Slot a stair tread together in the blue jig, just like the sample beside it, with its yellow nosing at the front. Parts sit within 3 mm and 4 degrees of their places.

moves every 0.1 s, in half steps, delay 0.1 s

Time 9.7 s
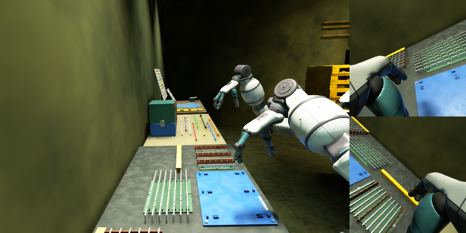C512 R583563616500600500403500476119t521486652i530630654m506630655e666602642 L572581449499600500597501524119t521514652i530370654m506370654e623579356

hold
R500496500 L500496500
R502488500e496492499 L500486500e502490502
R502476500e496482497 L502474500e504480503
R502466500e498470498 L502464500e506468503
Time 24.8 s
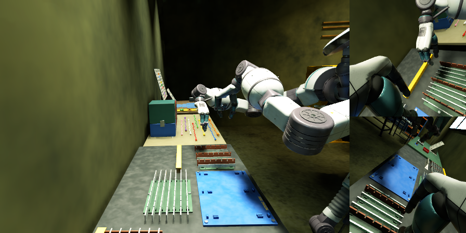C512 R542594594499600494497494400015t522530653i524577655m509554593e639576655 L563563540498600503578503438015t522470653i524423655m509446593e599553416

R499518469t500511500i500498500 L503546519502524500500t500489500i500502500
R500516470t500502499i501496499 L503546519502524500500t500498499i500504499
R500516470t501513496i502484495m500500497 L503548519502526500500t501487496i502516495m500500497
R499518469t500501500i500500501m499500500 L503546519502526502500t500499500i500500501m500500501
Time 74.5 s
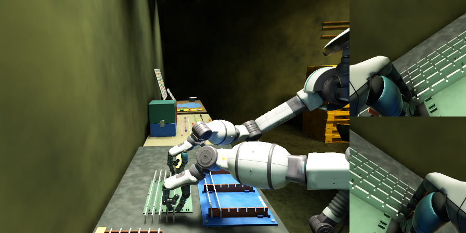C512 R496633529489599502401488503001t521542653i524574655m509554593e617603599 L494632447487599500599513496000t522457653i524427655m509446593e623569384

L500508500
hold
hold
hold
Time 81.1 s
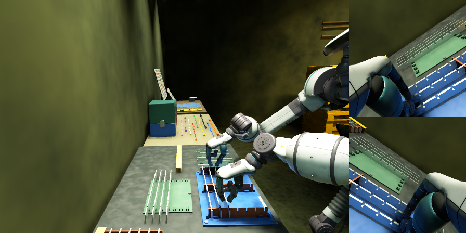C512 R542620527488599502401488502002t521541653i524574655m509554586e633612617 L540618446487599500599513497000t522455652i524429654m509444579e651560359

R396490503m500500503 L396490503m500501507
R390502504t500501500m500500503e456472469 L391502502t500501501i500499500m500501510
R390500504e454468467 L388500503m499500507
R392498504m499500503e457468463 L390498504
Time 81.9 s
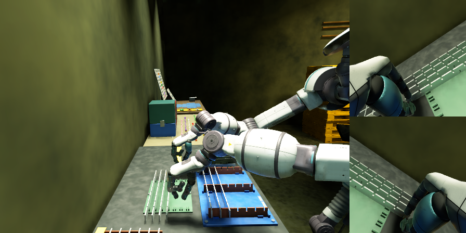C512 R496619529490599502401490502001t522543653i524574655m509555592e613597599 L494617447488599500599512496000t521457653i524427655m509446593e623563382

R449560502e494506475 L451562501
R477558503499502504500e506516487 L478560501
R496546499 L494546499
R502534500 L500532498
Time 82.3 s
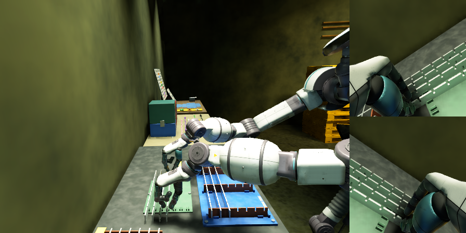C512 R489630529489599502401489503001t522543653i524574655m508555592e613599595 L487629447488599500599512497000t522457653i524427655m509446593e619568388

R502530500 L502530500
R500516500
L500506500
hold
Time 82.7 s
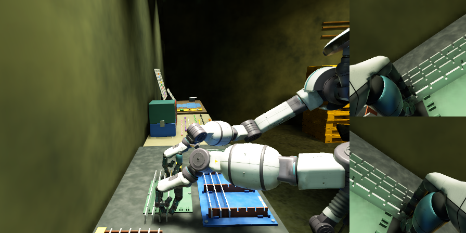C512 R489634529488599502401488503001t522543653i524574655m508555592e614601595 L487633447487599500599513497000t522457653i524427655m509446593e619570389

L502500500
hold
hold
hold
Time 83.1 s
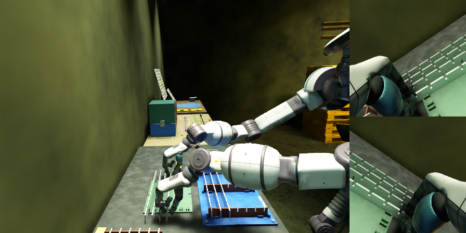C512 R489634529488599502401488503001t522543653i524574655m508555592e614601595 L487633447487599500599513497000t522457653i524427655m509446593e620570389

R496502499t500503500i500498500 L496500499t500496500i500502500
R496500499500500498500t500505500i501496500 L494500499t500495500i500504500
R496500499 Lt500495500
Rt500504500i501496500 Lt500495500i500504500
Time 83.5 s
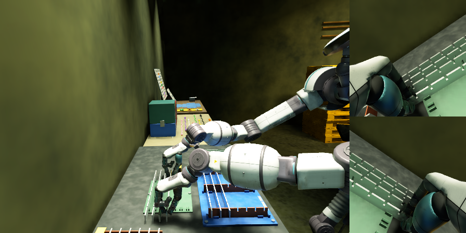C512 R488634529489599502401489503000t522547653i525570655m508555592e613600594 L486633447487599500599513497000t522453654i524430655m509446593e619570389

Rt500504500i500496500 Lt500501500i501504501
Rt500505498i500495498 Lt500493498i501507498
Rt502519492i503482492m500500497 Lt502479491i504520491m500500497
R500500500t504532485i506470485m500499496 L500500500t504465484i506531483m500501496
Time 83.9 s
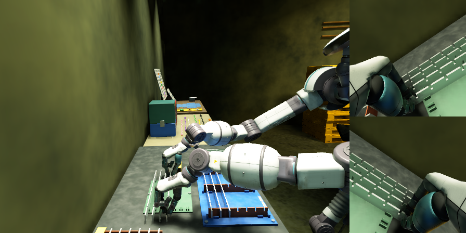C512 R488635529489599502401489503000t522549653i525568654m508555592e613600594 L486633447487599500599513497000t522452653i525433655m509446592e619570389

R500488500t505536483i507467483 L500488500t505463482i507533481
R500474500t504534483m500500496 L500474500i506534482m500500496
R504448501m500500496 L504448501m500500496e498470490
R514430500m500500496 L514430500m500500496
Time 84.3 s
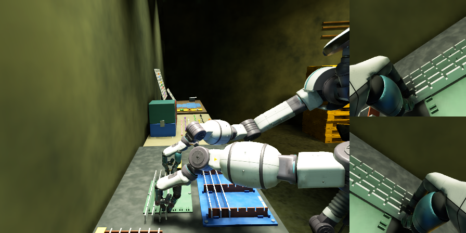C512 R489629529489599502401489503000t522550652i525568654m508554587e613599595 L486628447487599500599513497000t522450652i525433654m509446587e619567388

R544430501m500500496 L545430499m500500496
R579450498e519512545 L579450498
R602474497t504533484i507467482m500500496e533526551 L602474497m500500496
R607488498e541532549 L608490496
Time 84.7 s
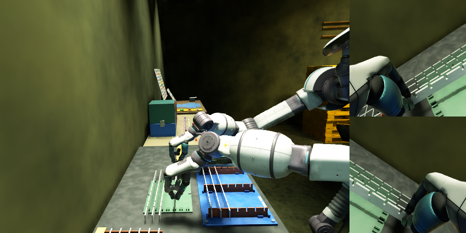C512 R503618529488599502401488503000t522550652i525568654m508554582e616600603 L501616447486599500599514497000t522450652i525433654m509446583e628563377

R610500496m500501497e544532543 L610500496m500499497
R610502496e542530541 L610502496
R610502496e543528537 L612502497
R610502496500498498500e541528535 L612502497m500499499
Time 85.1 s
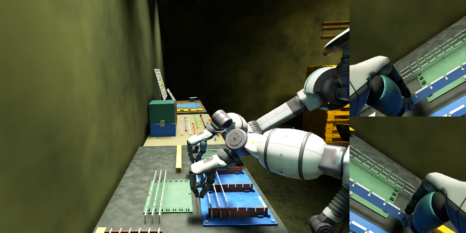C512 R527618528488599502401488503000t522550652i525568654m508555580e626607612 L525616446486599500599514497000t522450652i525433654m509445580e642561365

R610500496e540526530 L612502497
R609504498e539524526 L610504496
R602504497e535520521 L600504497
R587510497e532518517 L587512497
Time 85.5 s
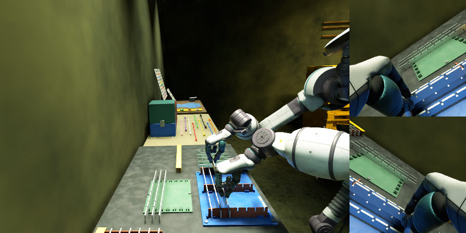C512 R550618527487599501401487503000t522550652i525568654m508555579e635613619 L548617445486599500599514497000t522450652i525433654m509444579e656558356

R553520498e525514512 L555520498
R520524499 L522524499
R504518501
L498508500
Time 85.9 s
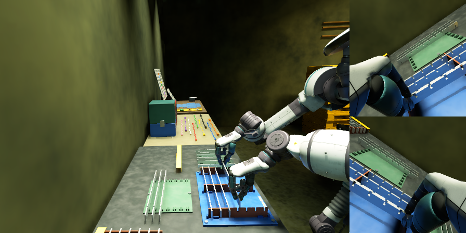C512 R557622527488599502401488503000t522550652i525568654m508555579e639615621 L555621445487599500599513497000t522450652i525433654m509444579e661558354

hold
hold
hold
hold
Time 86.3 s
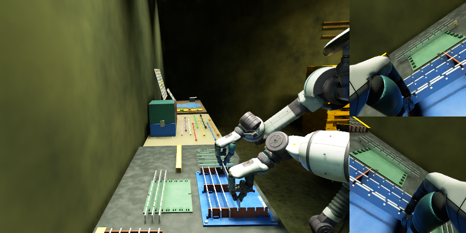C512 R557622527488599502401488503000t522550652i525568654m508555579e639615620 L555621445487599500599513497000t522450652i525433654m509444579e661558354

R498502500
R496506499500500502500 L496502497500500502500
R496508497 L496506497499500504500
R498508500 L500508500
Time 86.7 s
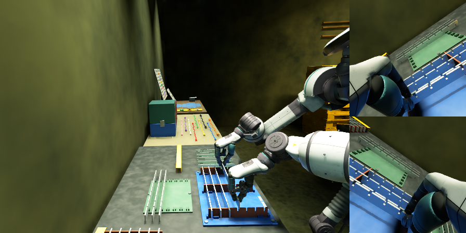C512 R556623527488599502401487503000t522550652i525568654m508555579e639616620 L554622445486599500599514497000t522450652i525433654m509444579e661558354

R500510500 L500510500
R502510500 L500510500
R502510500 L500510500
R500510500500498502500 L502510500
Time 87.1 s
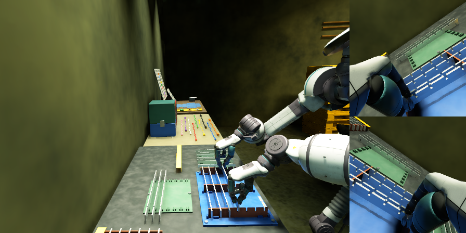C512 R556626527488599502401488503000t522550652i525568654m508555579e641617620 L554624445486599500599514497000t522450652i525433654m509444579e661559354

R500510500 L502512500
R500510500 L500510500
R500510500 L500510500
R500510500 L502510500500502500500
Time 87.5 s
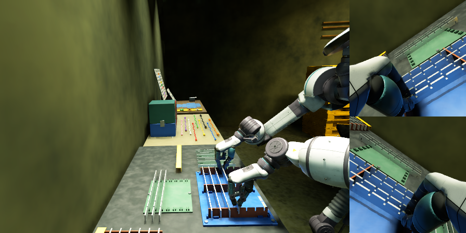C512 R556628527487599502401487502000t522550652i525568654m508555579e642618621 L554627445486599500599514497000t522450652i525433654m509444579e661560355

R500512500 L502510500
R500510500 L500510500
R500510500 L500512500
R500510500 L500512500
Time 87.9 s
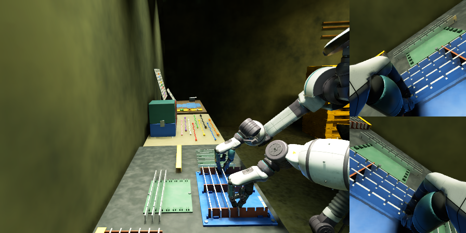C512 R556631527487599502401487502000t522550652i525568654m508555579e643618621 L554629445486599500599514497000t522450652i525432654m509444579e661561355

R500508500 L500508500
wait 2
R500502500500500500500t503524490i505476489 Lt504476490i505525488
R500500500t500507498i501493498 L500498500t501493498i501508498
R500498500t500499500i500501500 Lt500501500i500499500
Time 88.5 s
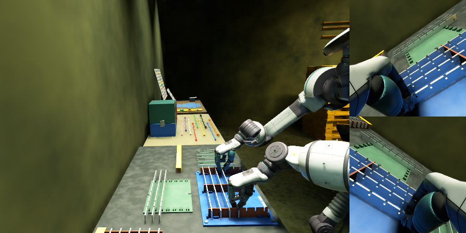C512 R556631527487599501401487502000t522550652i525568654m508555579e644619621 L554630445486599500599514497000t522450652i525432654m509444579e661562355

R500496500 L500496500
R500496500t500500499 L500494500i500500499
R500492500t500500499i500500499 L500492500t500500499i500500499
R500484500t500499500i500502500 L500484500t500503500i500498500
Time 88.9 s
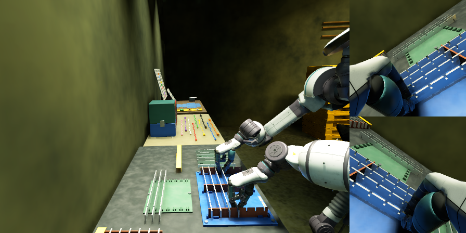C512 R556631527487599501401487502000t522548652i525570654m508555579e643619621 L554629445486599500599514496000t521452653i524430655m509444579e661561355

R498472500t500498500e484486502 L498472500i500497500
R484452500i500501500 L484452500e490482500
R465440501t501498500m500500502 L465440501t500502500i500499500m500500502e477480507
R435456502t500498500m500499506 L435456502t500502500m500500505e459492518
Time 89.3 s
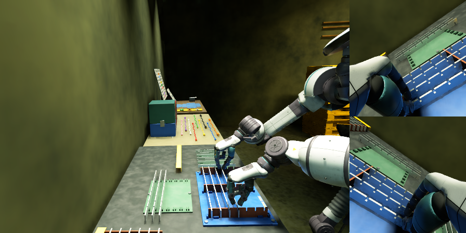C512 R554623527486599501401486502000t521546652i525571654m508555579e637614620 L552621445485599500599515496000t521455653i524427654m509444579e659558355

R408484504500500498500t500497501i499501501m500499505 L408484504m500501505e441508532
R396498505i499502501m500499509 L394498504i499499500m500501509e436514539
R394500502 L394500502t500501500m500500506e435514543
R396498505m500500506 L396498503500500500500m500499505e437512543
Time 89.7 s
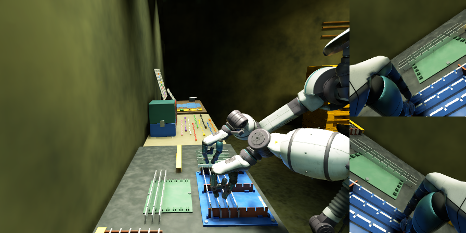C512 R535619527488599502401488502000t521543653i524573655m508554588e628608614 L532617446486599500599514496000t521456653i524427655m509446587e645560363

R398500503 L398500503m500500503e436512547
R396498505500500502500m500501502 L396498503m500500503e438510549
R396502503 L396500503m500501503e437508553
R394502504 L396502503e437506557
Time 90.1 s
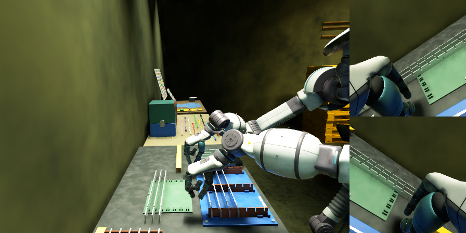C512 R512619528489599502401489502001t521543653i524573655m508554592e619602606 L510617446488599500599512496001t521457653i524426655m509445591e631562374

R394500502m500500501 L396500503500498502500e438504562
R398504503500500502500 L396504503e438504565
R404514504 L404514504500500502500
R431540504 L431538502
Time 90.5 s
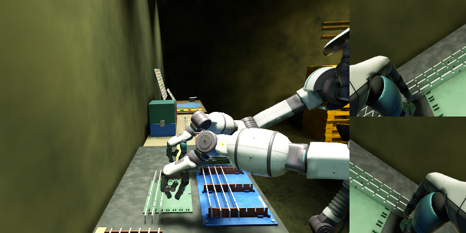C512 R490619529490599502401490502001t521543653i524573655m508554593e610594595 L488618447488599500599512497001t521457653i524426655m509446593e618563388

R461560502 L460560500
R486558500 L486560498
R496540499 L498540500
R502530500 L503528496
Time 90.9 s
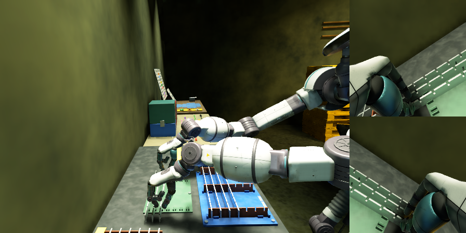C512 R482630529489599502401489502001t521543653i524573655m508554593e610596591 L480628447488599500599512496001t521457653i524426655m509446593e615568393

R502528500 L502528500
R500516500 L500516500
L500508500
R500502500
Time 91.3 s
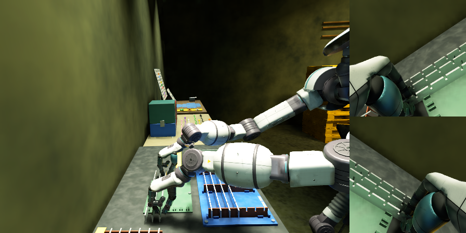C512 R482634529488599502401488502001t521543653i524573655m508554593e611598591 L480633447487599500599513496001t521457653i524426655m509446593e615570394

hold
hold
hold
hold
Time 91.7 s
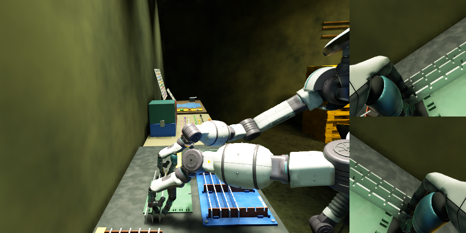C512 R482634529488599502401488502001t521543653i524573655m508554593e611598591 L480633447487599500599513496001t521457653i524426655m509446593e615570394

R498500502498502498500t500504500i501496500 L496500499498500498500t500498500i500502500
R495500503t500505500i501495500 Lt500496500i500504500
Rt500505500i501494500 L496500501
Rt500505500i501494500 Lt500497500i500504500e498492500
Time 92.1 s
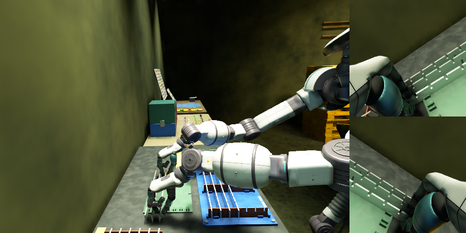C512 R482635530489599501401489503000t522546653i525570655m508554593e610597590 L480633447488599499599512496000t521455653i524429655m509446593e615570395

Rt501506498i501493498m500500499 Lt500497500i500504500
Rt502520492i503480491m500500496 Lt500502500i500504500
Rt504532484i506468482 Lt501495498i501505498
Rt504535483i507466481m500500496 L500498500t502481493i503518492m500500497
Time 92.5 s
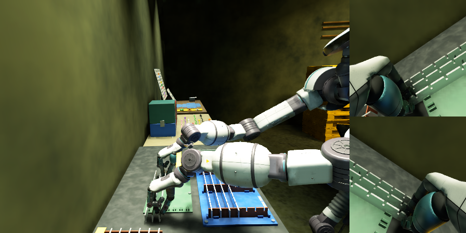C512 R482635530489599501401489503000t522549653i525567655m508555591e610597590 L479633447488599499599512496000t521454653i525432655m509446593e614569394

R500490500t504535483i507465481m500500496 L500490500t504467486i506529485m500501496
R500476500m500500496 L500476500t505464483i507533482
R502452500t505534484m500500496e491480509 L502454500t505466484m500500496
R510436500m500500496e490476515 L510436501m500500496
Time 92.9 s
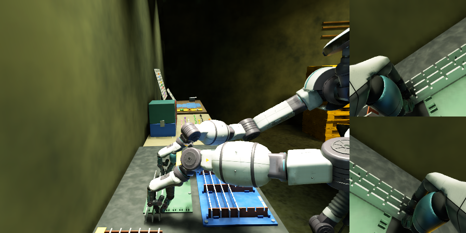C512 R482632529489599501401489503000t522550652i525567654m508555586e610596591 L479630447488599499599512497000t522451652i525434654m509447589e614567393

R536432499e502490529 L536432499m500500496
R565444498m500500496e516508539 L565442498m500500496
R588466495e530526545 L587466497
R600486497e537534548 L598486496m500500496
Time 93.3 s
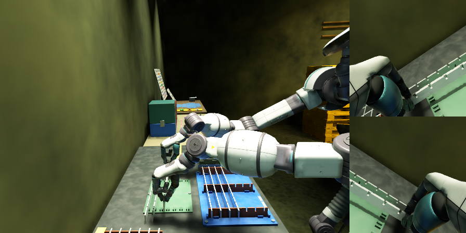C512 R491618529488599501401488504000t522550652i525567654m509555581e612596599 L489617447487599499599513497000t522451652i525434654m509446584e622562383

R604502497m500501498e542538547 L604502497
R602502497e540534542 L602500497m500499497
R602502497e539530538 L602500497
R604502495e539528536 L604500497
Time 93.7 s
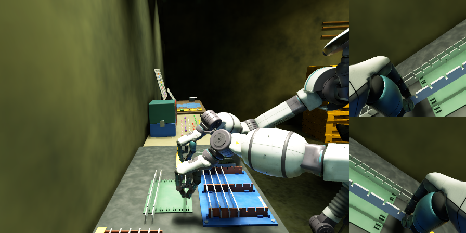C512 R513618529488599501401488504000t522550652i525567654m509556579e622605609 L511617446487599499599513497000t522451652i525434654m509446580e635561370

R604500495e540526532 L604500497m500499499
R604502495e538524530 L604500497
R604504495e538524528 L604500497
R604502495502498498500e537522526 L604502497
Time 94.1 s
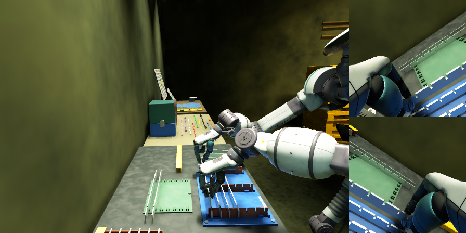C512 R535618528488599501401488504000t522550652i525567654m509556579e630610616 L533616446487599499599513497000t522451652i525434654m509445579e649559360

R604500497e535520523 L601502499502500498500
R602502497e533520521 L601502499
R592508496e532520517 L591504498
R578512495e530518513 L577512497500502498500
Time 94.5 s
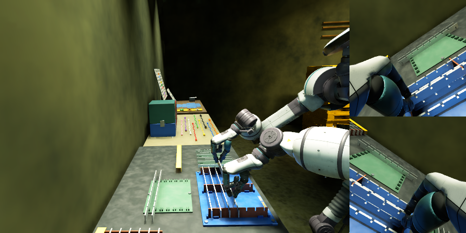C512 R556618527487599502401487503000t522550652i525567654m509556579e638615621 L555617445487599500599513497000t522451652i525434654m509444579e662556353

R547520497e523514508 L547520499
R518522499e514510504 L518522501
Re506506501 L502516502
R498506500
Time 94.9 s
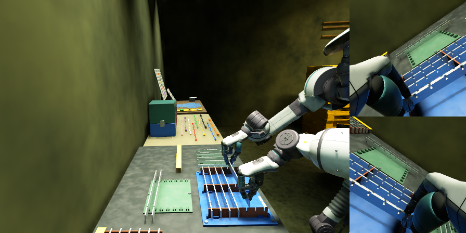C512 R565622527488599502401488503000t522550652i525567654m509556579e642617622 L563621445487599500599513497000t522451652i525434654m509444579e666556352

L500498500
R504500499
hold
R498502500 L496502501
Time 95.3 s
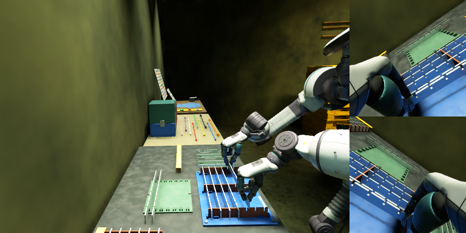C512 R565622527488599502401488503000t522550652i525567654m509556579e642617622 L563621445487599500599513497000t522451652i525434654m509444579e666555352

R494506499500500502500 L494506501500502502500
R496508499 L496508501
R500510498 L500508500
R502510498 L500510500
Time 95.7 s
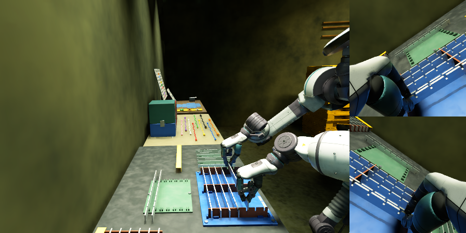C512 R564624527488599502401488503000t522550652i525567654m509556579e643618622 L562622445487599500599513496000t522451652i525434654m509444579e665556352

R502510500 L500510500
R500512500 L500510502
R500512500 L502510502
R500510498 L502510500
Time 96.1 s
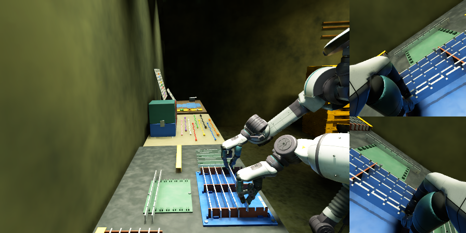C512 R564627527488599502401487503000t522550652i525567654m509556579e644619622 L562625445487599500599513496000t521451652i525434654m509444579e665557352

R500508498 L500510500
R500508498 L500510500
R500510500 L500510500
R502512500 L502510502
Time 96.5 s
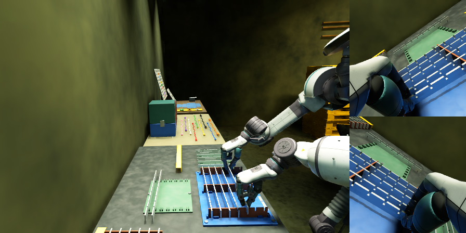C512 R564629527488599502401488503000t522550652i525567654m509556579e645619622 L562627445487599500599513496000t522451652i525434654m509444579e665558352

R502510498 L502510500
R500510498e501498504 L502510500
R500510498e501498506 L500510500500500500500
hold
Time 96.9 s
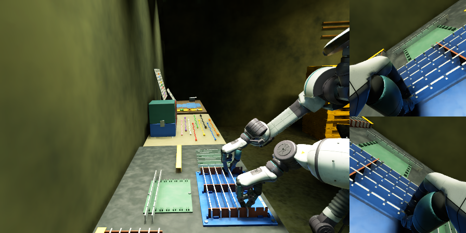C512 R564631527487599502401487503000t522550652i525567654m509556579e646619623 L562630445487599500599513496000t522451652i525433654m509444579e665559353

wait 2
Rt502518493i503481492 Lt502483494i503518493
R500498500t500501500i500500501 L500500500t500499500i500500501
Rt500499500i500501500 L500498500t500501500i500499500
R500496500 L500496500
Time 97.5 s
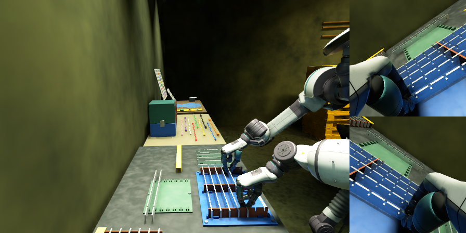C512 R564631527487599502401487503000t521548653i524569656m509556579e646619623 L562630445487599500599513496000t521452653i524431655m509444579e665559353

R500496500t500500499i500500499 L500496500t500500499i500500499
R500492500t500499499i500500499 L500492500t500501499i500500499
R500482500t500497499i500502499 L500482500t501502499i500499499
R498468500i500503499 L496468499i500499499
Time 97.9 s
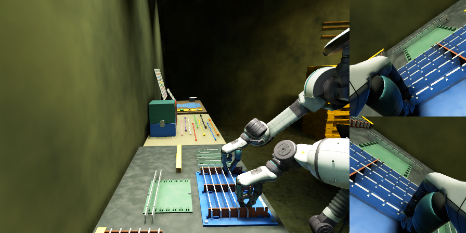C512 R564629527487599502401487503000t521547652i524570654m509556579e645619623 L562628445487599500599513496000t521454652i525431654m509444579e665559352

R482450501 L480450501
R457442502t501499501i500502501m500499505 L459442502t500501501i500498501m500502504
R427460503t500499501e452470483 L427460503t499502501i499497501m500503506e455496518
R405486502t500499501m500499510e454472481 L405488502m500501509e439506529
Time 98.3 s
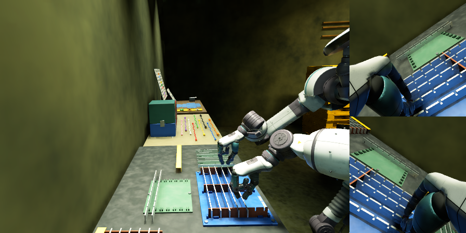C512 R556619527487599502401487503000t522544652i525573655m509555582e637614620 L554617445486599500599514496000t522456652i524428654m509447582e660557354

R392498504t500499501m500500506e459476478 L393500502t500501501m500500506
R390500504498500500500i499500500m500501505e461476476 L392498504t500501501
R394498502m500500505e462476472 L394498504m500500503
R396498505e462476470 L396498503i500499500
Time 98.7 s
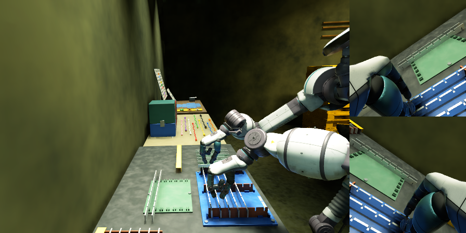C512 R533619528489599502401489503001t521543653i524573655m509555590e628609614 L530617446488599500599512496000t521457653i524427655m509447589e645560362

R394500504m500500502e462474468 L394500502m500500503
R392502504m500500501e461472466 L393502502m500499503
R393502502e459470462 L393500502
R392500504e460468460 L394500504
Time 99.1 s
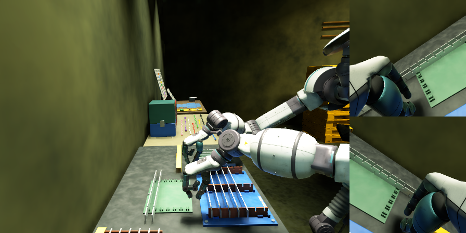C512 R510619528490599502401490503000t521543653i524573655m509554593e619602606 L508617446488599500599512496001t521457653i524426655m509446592e631561373

R394500502e458464455 L394500504500498502500
R394500502e459462451 L394502502
R394504504e457460447 L394504502
R398512505500500502500e462460446 L400512503500500502500
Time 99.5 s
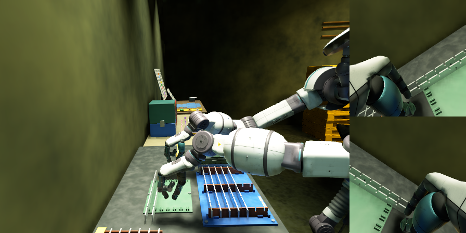C512 R487619529490599502401490503000t521543653i524573655m509554593e609593595 L485617447488599500599512497001t521457653i524426655m509446593e617562388

R425538503 L427538501
R455560501 L456560499
R482560499 L482560499
R496542499 L496542499
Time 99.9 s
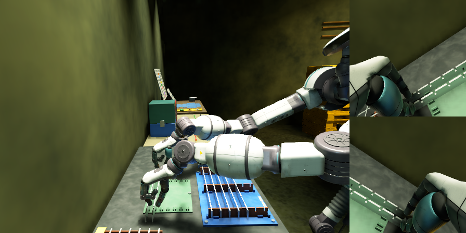C512 R475629529490600501401490503000t521543653i524573655m509554593e606591587 L473627447489599500599511496001t521457653i524426655m509446593e610566399

R502530500 L502532498
R502528500 L502528500
R500518500 L500516500
R500508500
